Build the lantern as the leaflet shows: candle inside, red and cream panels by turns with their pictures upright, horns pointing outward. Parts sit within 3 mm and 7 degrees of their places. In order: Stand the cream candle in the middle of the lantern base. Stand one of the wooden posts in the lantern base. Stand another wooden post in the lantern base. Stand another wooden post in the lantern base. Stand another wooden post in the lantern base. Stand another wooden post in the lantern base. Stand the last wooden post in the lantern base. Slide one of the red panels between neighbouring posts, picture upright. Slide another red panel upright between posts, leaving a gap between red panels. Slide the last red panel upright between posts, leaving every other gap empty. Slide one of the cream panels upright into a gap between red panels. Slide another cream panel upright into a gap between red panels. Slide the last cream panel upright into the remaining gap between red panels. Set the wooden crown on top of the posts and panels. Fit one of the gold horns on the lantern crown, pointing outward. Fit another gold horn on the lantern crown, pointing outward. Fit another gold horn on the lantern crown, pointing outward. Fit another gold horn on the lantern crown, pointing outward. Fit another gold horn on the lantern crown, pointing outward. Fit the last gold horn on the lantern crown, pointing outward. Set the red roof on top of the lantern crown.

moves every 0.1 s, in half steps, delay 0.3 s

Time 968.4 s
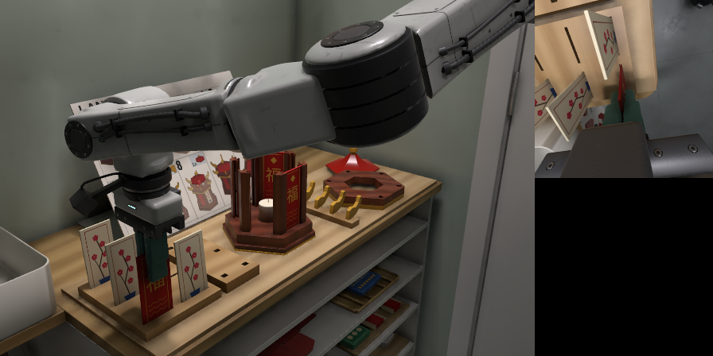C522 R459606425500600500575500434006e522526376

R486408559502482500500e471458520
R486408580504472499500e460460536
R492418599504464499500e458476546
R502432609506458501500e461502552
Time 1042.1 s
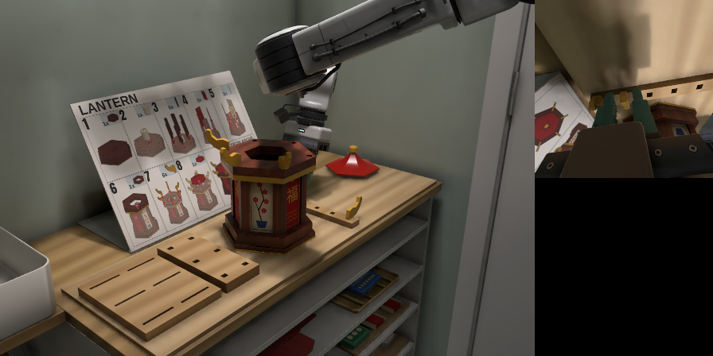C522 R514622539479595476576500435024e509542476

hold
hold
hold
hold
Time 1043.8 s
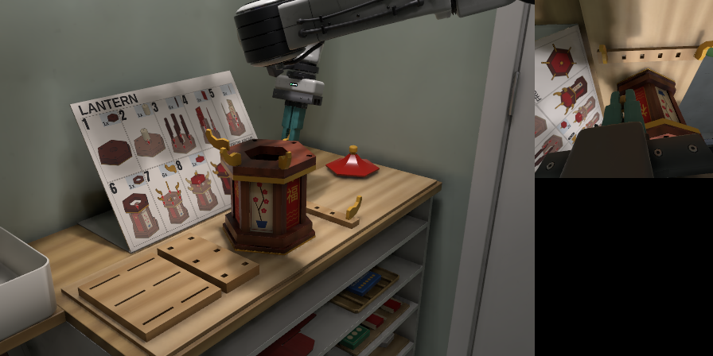C522 R508589535486596478589503455007e498521467

R447478465504434497500e487482454
R456492471501444496500e493498463
R470506479499460496500e498508476
R481512487500476498500
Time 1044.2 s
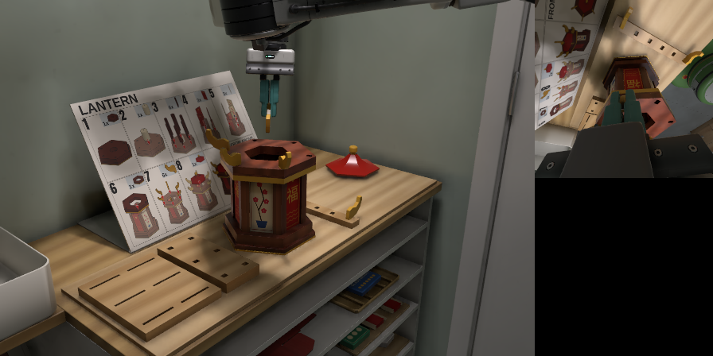C522 R496577527499598479600502506007e494515456

R491508494500490500500
R496502499500496502500
hold
hold
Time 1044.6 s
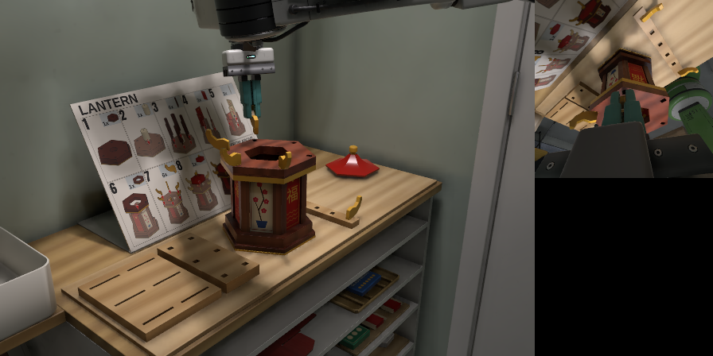C522 R490578523507598480595500532007e494517452

R502506502502502500500
R502514502502504498500
R502516502
R502514502
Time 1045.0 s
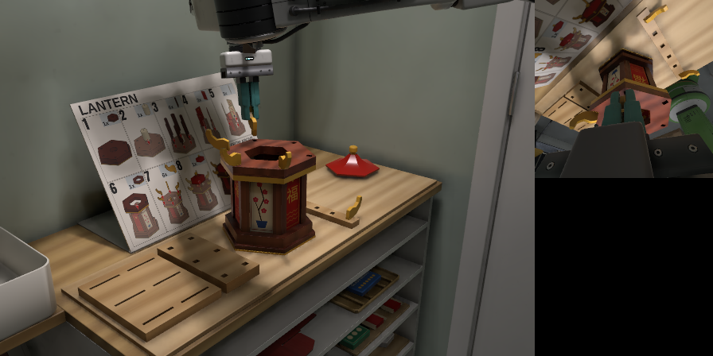C522 R490578523506598480594500533007e494517452

R502514500
R500514498
R500512500
R500508500
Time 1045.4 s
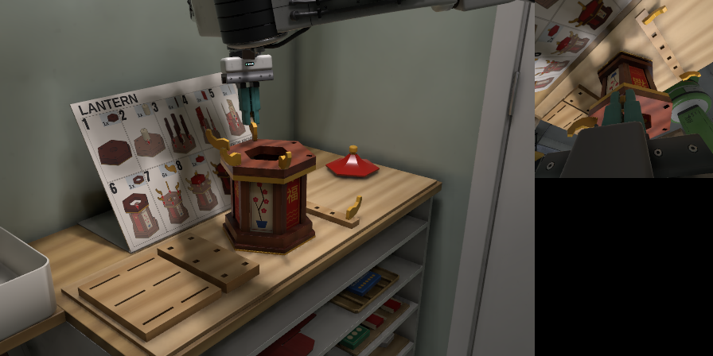C522 R490582523507598481595499532007e494519452

R500504500
hold
hold
R500502500500500500511
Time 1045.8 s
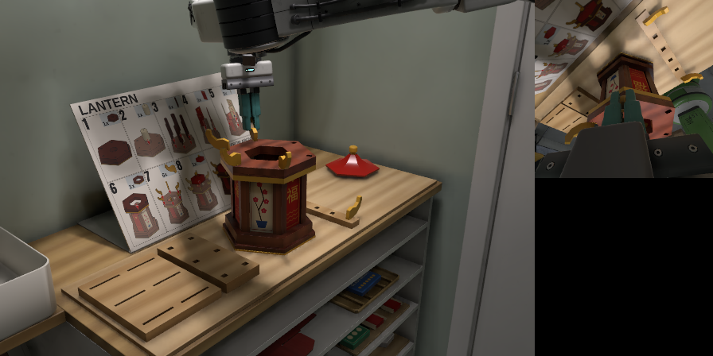C522 R490584523507598481595499532007e495520453

hold
hold
hold
hold
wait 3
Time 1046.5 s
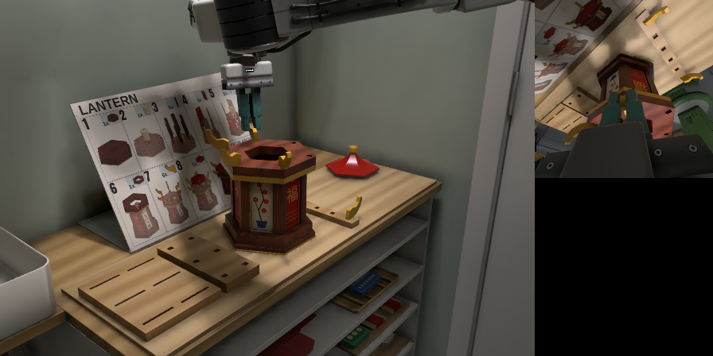C522 R490584523507598481595499531018e495521453

R498482502
R499464506
R503448506500504502500
R515446503500508502506e494466501
R546468496500524502500e495476497
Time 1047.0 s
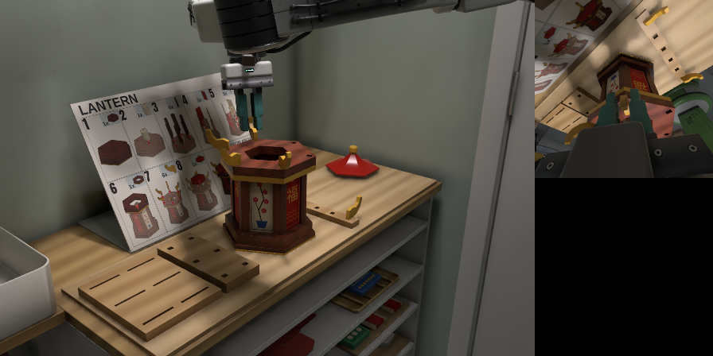C522 R490582524507598481595499532018e494519453

R577498488500540502500
R594524483498550502500
R600540482496552503500
R602550481494554503500e509522525
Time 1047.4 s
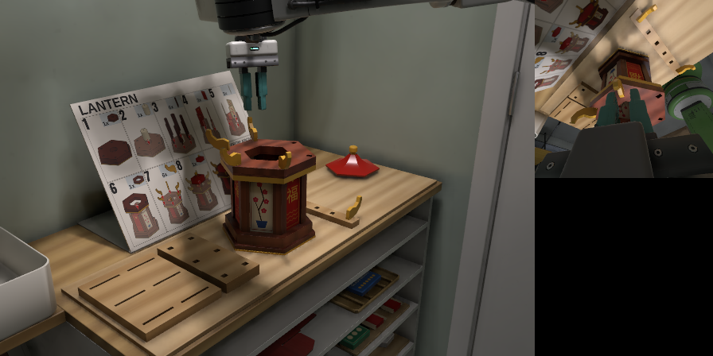C522 R497574524503598480598501519018e494515452

R598556482494552503500e510520531
R596560482492550501500
R594566483492548501500
R589572484490546502500
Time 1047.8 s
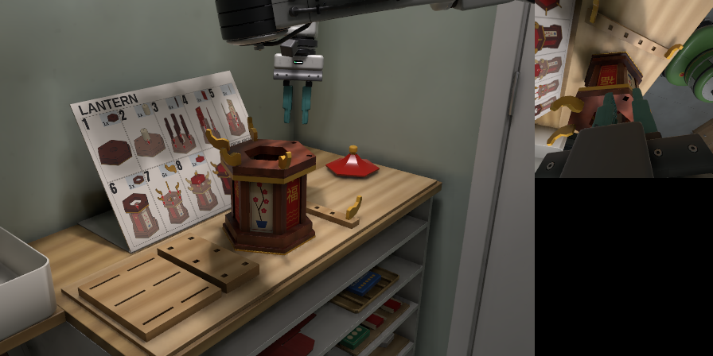C522 R518583520492597479598503480024e495519456

R579574486490540502500
R563572488492532501500
R547566491496524501500e523530534
R528552495498514498500
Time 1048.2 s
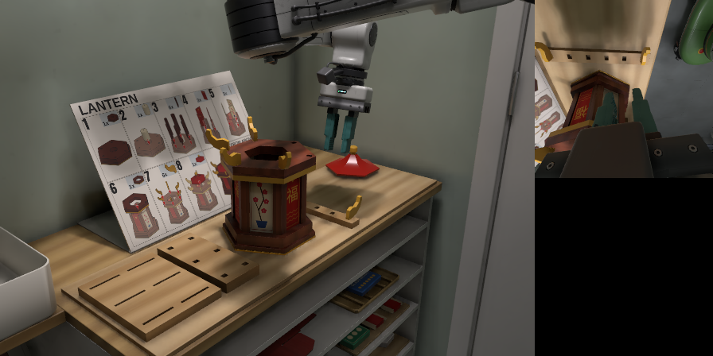C522 R538598517483596476585502447024e500528467

R512536498498506498500
R504518499
R502506500
hold
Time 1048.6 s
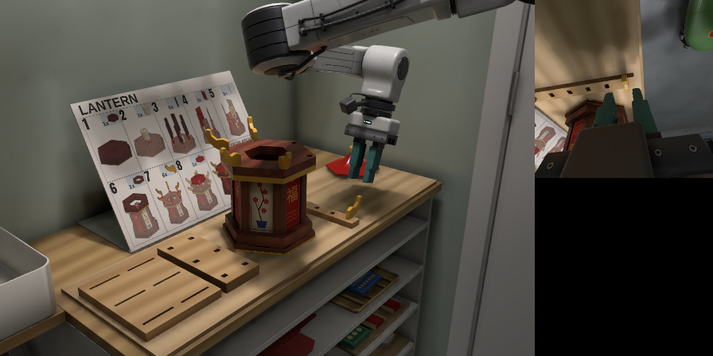C522 R546611516479595476576500435024e503533472

hold
R497512496
R495526493
R492536491
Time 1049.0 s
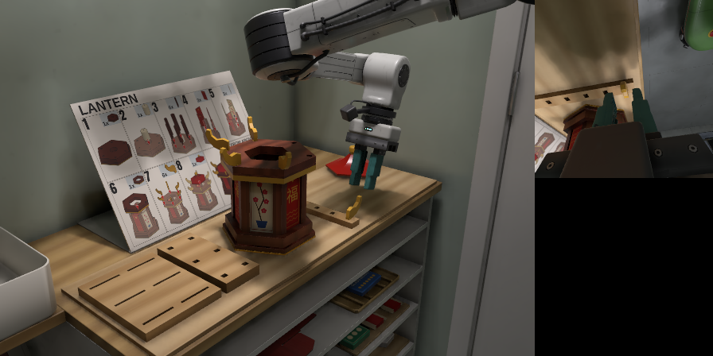C522 R547612516479595476576500435024e504534472

R490538492
R492534491
R495524493
R497514496e504518487
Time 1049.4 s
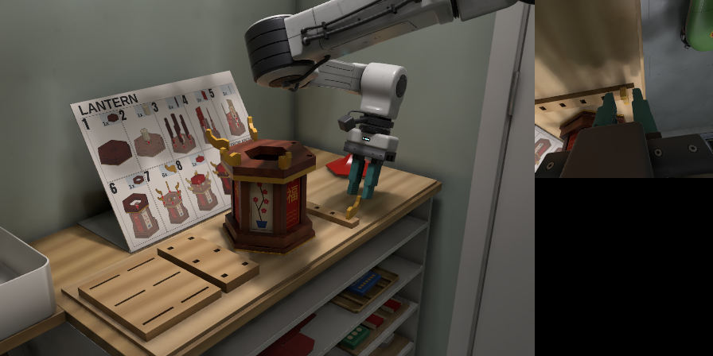C522 R545620514479595476576500435024e504537470

Re507528480
Re508534476
R500498500500500502476
R500500498
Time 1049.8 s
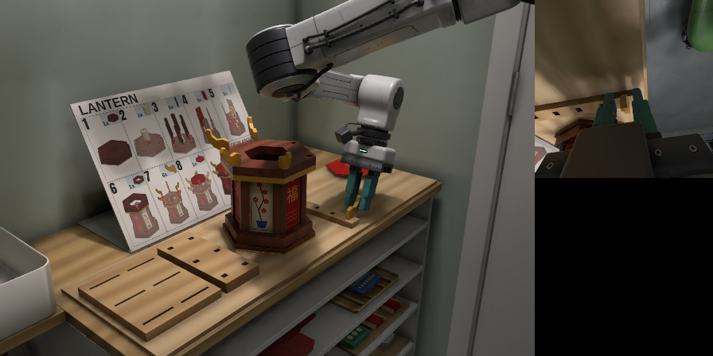C522 R544623513480595476576500435024e505541467

R500502500
hold
hold
hold
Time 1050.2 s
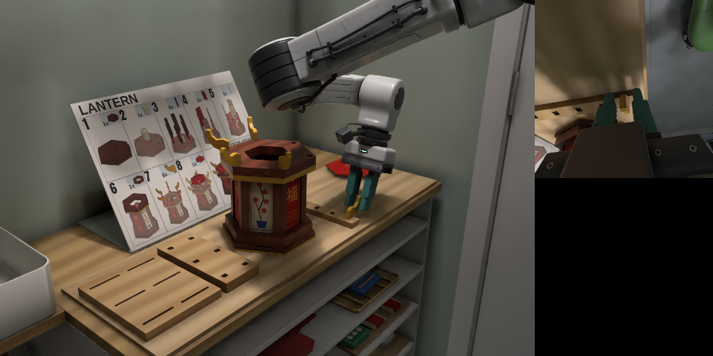C522 R544623513479595476576500435016e506544466

hold
hold
R500490500
R500476500e492482501
R500460500
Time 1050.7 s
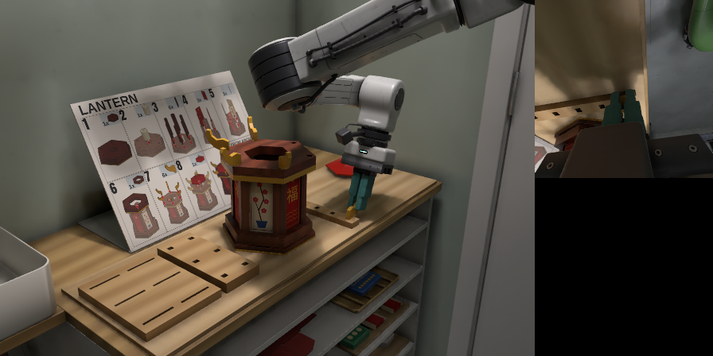C522 R544623513479595476576500435007e506544466

R500446500500502498500
R497430496500504498500
R493410493500510498500e479466486
R485396486501520496500
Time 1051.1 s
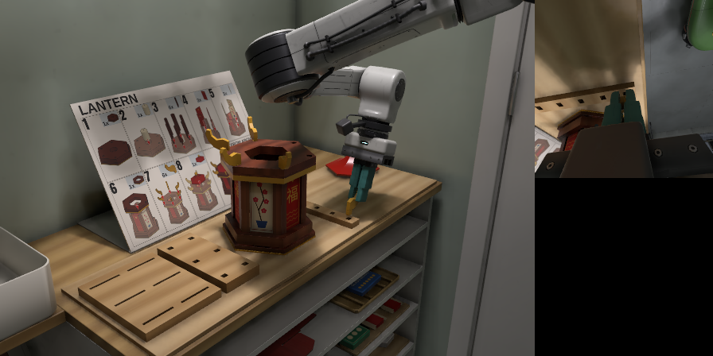C522 R544616513479595476575500434007e504540466

R476390478501532494500
R466396470502548491500
R458410461502560489500
R453428456502568489500
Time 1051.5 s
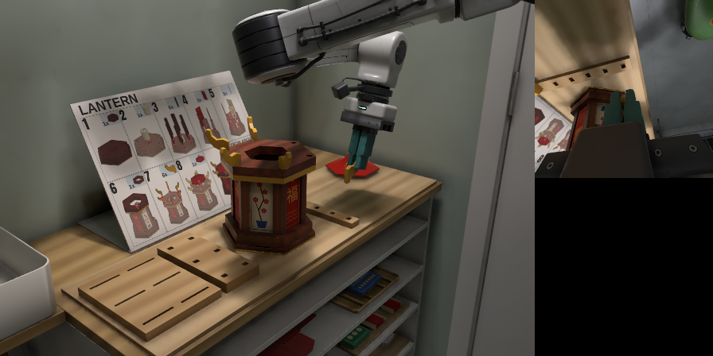C522 R541594510479596480565499424007e498529461

R449448454502574491500
R451468456503570495500e494472381
R458486461504562497500e506500387
R470500471504548499500e510510409
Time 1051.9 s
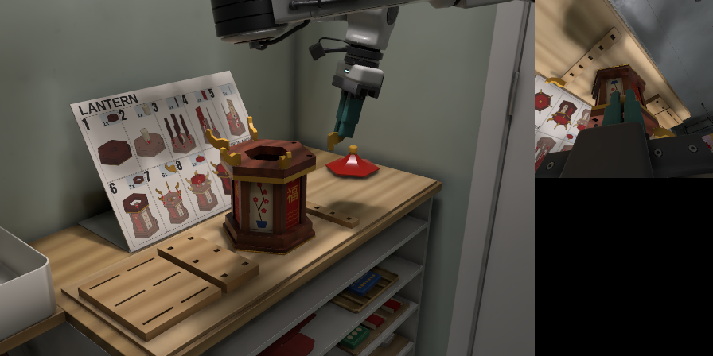C522 R532579501479598493521498402007e493513441

R478510482502532502500e510510443
R488510490500518500500e504502469
R495506497500508500500e502500487
R500500498
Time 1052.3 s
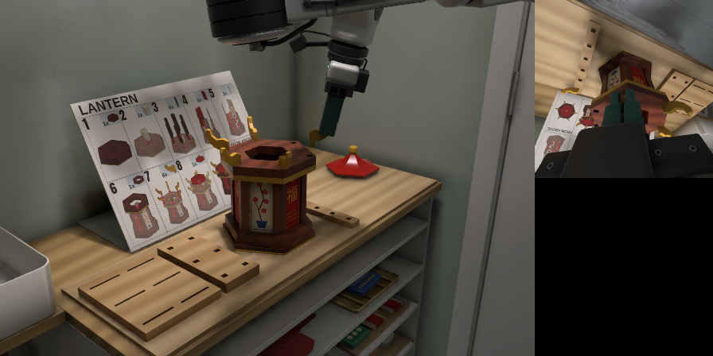C522 R525578494479598503484500401007e495514422

hold
hold
R502506500
R502512498
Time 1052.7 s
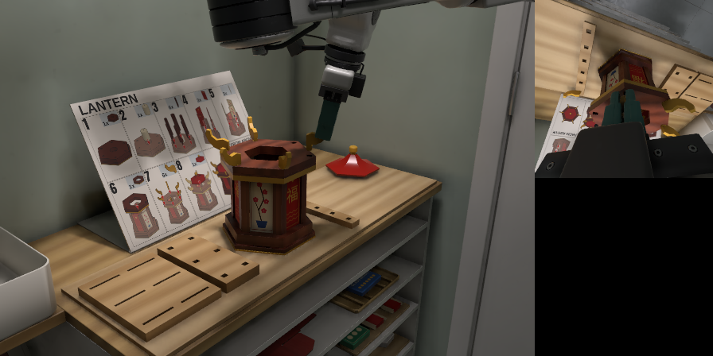C522 R524578494480598504481500402007e495514420

R500514498
R500514500
R500514500
R500512500
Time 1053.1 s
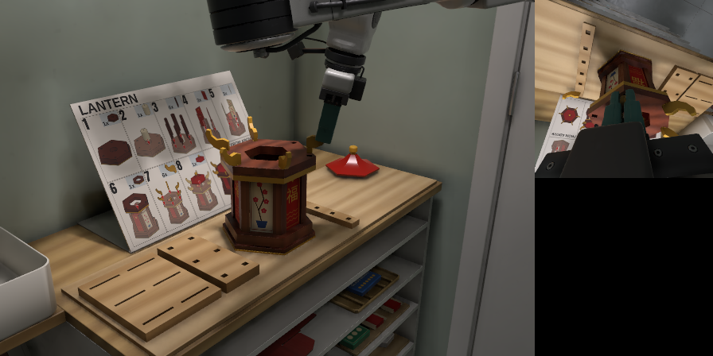C522 R524580493480598504481500402007e495515419

R500510500
R500510500
hold
hold
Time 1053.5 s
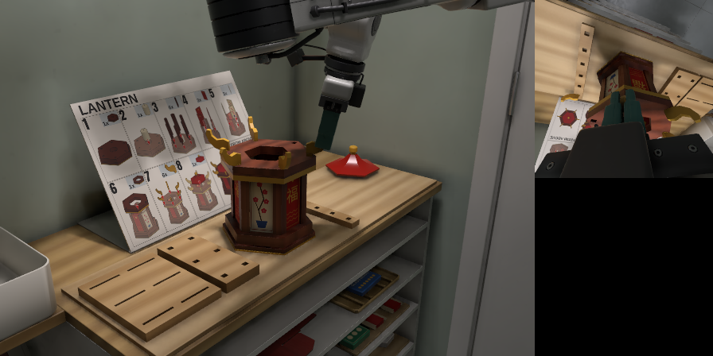C522 R524583493480598504481500402007e496517419

hold
R502500500500500500511
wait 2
R500500500
hold
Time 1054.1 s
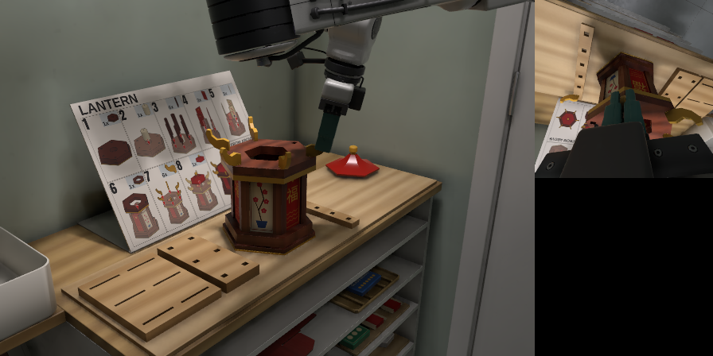C522 R524584493479598504481500402007e496517420

hold
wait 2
R504484499
R508464499
R507450503500498500500
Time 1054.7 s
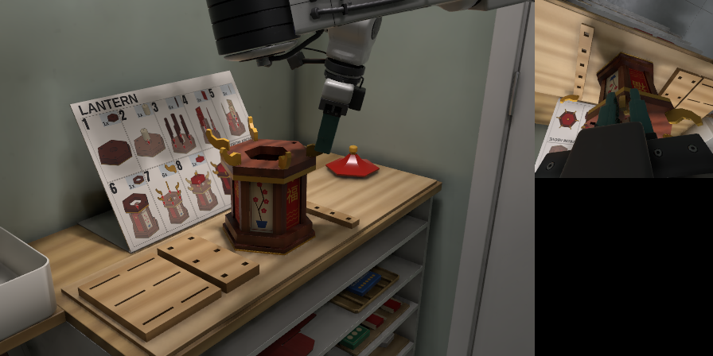C522 R524584493479598504481500402018e496517420

R503446514500492500506e496490523
R492468546498476498500
R481500575496458499500
R475526594496450501500
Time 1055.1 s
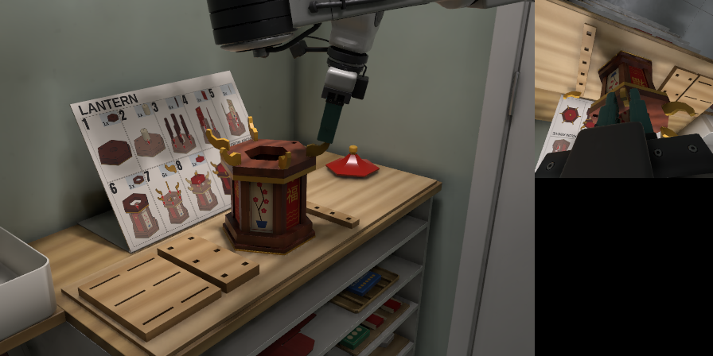C522 R525576494479598504482500402018e495514422

R473540598496446503500e501506614
R473550598497446507500e506502613
R471556597498448509500e518520609
R473562594499450508500e526536599
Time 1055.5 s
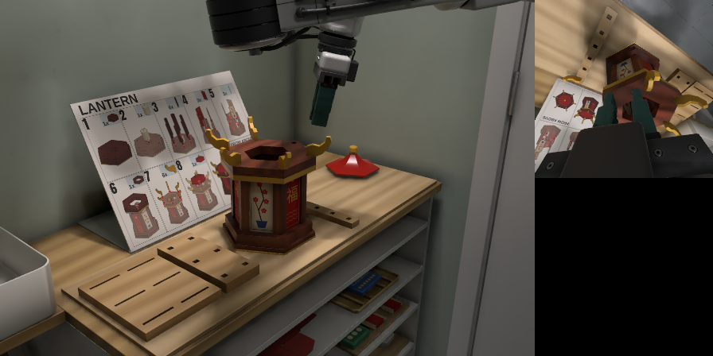C522 R521577510480598495513498401024e493517444

R474568590499450508500
R475574586498454509500
R478578579498458509500
R481574562500468510500
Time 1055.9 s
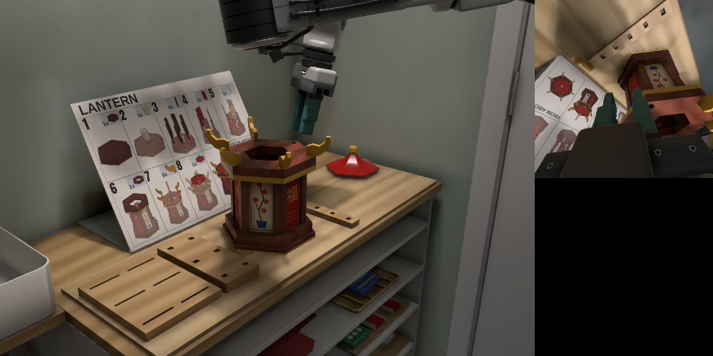C522 R514590531479597485550497413024e498523466

R486568545501476508500
R491554526501486506500
R496538513
R499520504502498502500
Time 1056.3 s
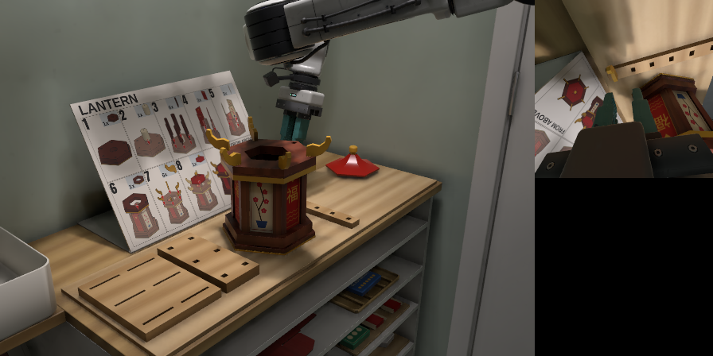C522 R510605546479595476572498431024e507532482

hold
hold
hold
R495512497
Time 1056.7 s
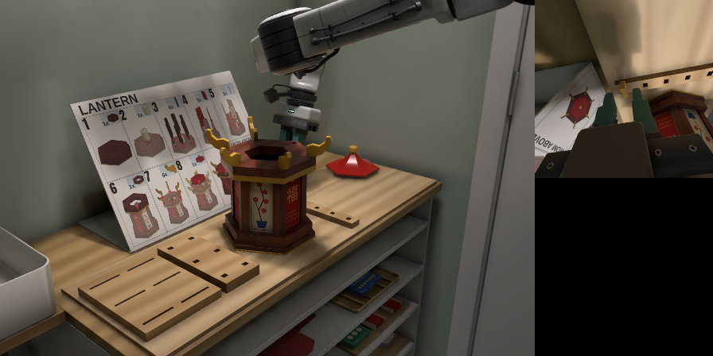C522 R509613548479595476576500435024e509535484

R493526493e502506498
R490536490
R490536490
R492534489
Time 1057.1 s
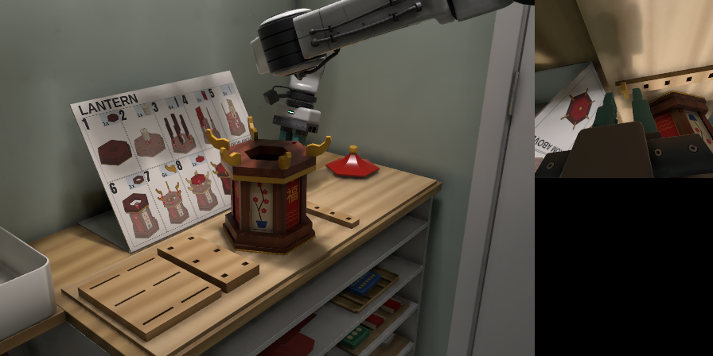C522 R509614548479595476576500434024e510535483

R497526492500502500476
R497514496
R498506498500500500500
hold
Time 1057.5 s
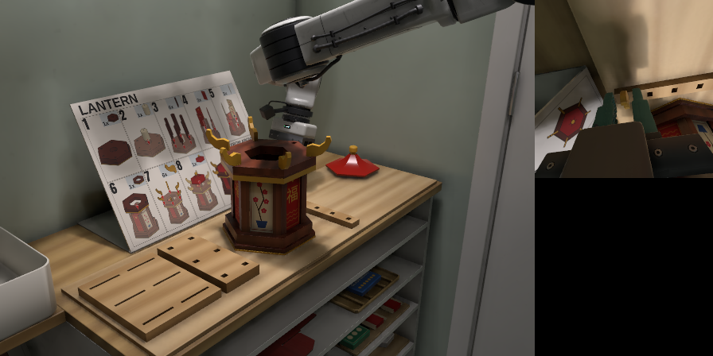C522 R507622546479595476575500434024e511539482

hold
hold
hold
hold
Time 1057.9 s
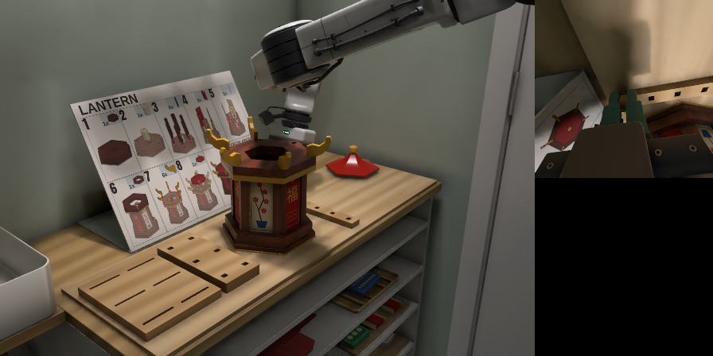C522 R506623545479595476575500434008e511539482

R502496500
R502484500
R500468500
R500452500
R502440498
R504422489500500498500e474460482
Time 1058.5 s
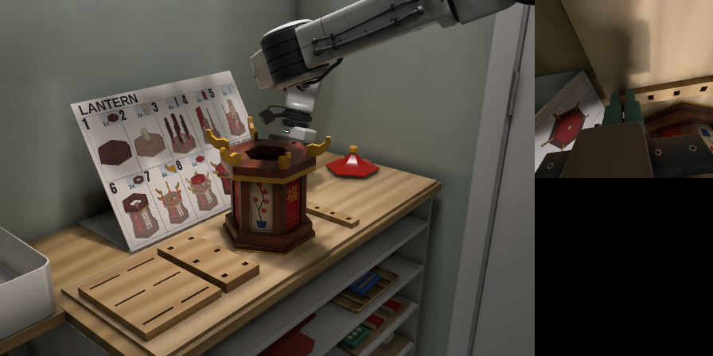C522 R507621546479595476575500434007e510538482

R505404481502500498500e466450472
R510394466504500497500e461448456
R517394448503500495500
R520400433503498493500e461450430
